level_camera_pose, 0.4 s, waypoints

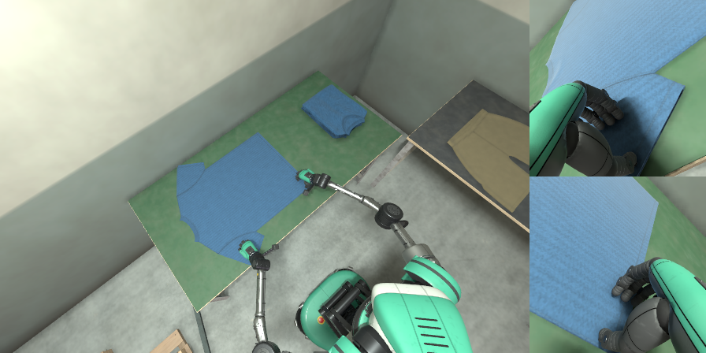R 165 1346 572, -1 100 3, -65 -3 76, 45, tips 15 17 124, 21 77 125, 4 77 125, -12 78 122, -28 80 109. L -123 1351 199, -3 100 1, 64 3 -77, 45, tips 15 -17 124, 21 -77 125, 4 -77 125, -12 -77 122, -27 -80 110. Base. Camera 1366, -4 91 42, 100 4 0
R541837393499600503435497576045t500500500i500500500m500500500r500500500l500500500 L469838300497600501564503423045t500500500i500500500m500500500r500500500l500500500 B500500500

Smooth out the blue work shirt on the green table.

R541837393499600502435497576045l500501500 L469838300497600501564502423045i500501500
